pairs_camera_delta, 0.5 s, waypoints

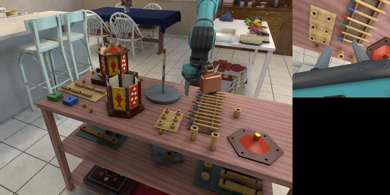R 201 -22 837, 0 85 52, 99 -9 15, 55. Camera 1336, 0 -86 -51

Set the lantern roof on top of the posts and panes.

position x=+180 y=+92 z=-77 rotation rx=-0.2 ry=+5.3 rz=+2.9
